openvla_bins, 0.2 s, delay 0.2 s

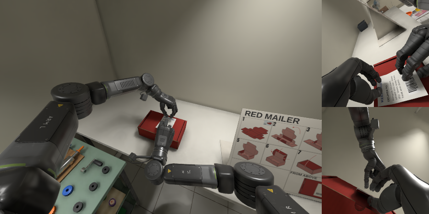R 14 101 609, 16 -18 97, 18 -96 -21, 17, tips 15 29 125, 23 61 125, 6 61 125, -10 41 61, -22 40 55. L 45 46 666, 12 81 57, -98 -1 21, 8, tips 15 -35 124, 23 -58 125, 6 -58 125, -10 -40 66, -21 -39 60. Base. Head 16 38. Camera 1389, -1 -76 -65

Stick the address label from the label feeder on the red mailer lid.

125 133 122 128 128 128 51 128 128 127 128 128 128 128 128 128 128 127 129 128 128 129 124 122 124 128 128 128 21 128 128 128 128 128 128 128 128 128 128 128 128 128 128 128 128 128 128 128 128
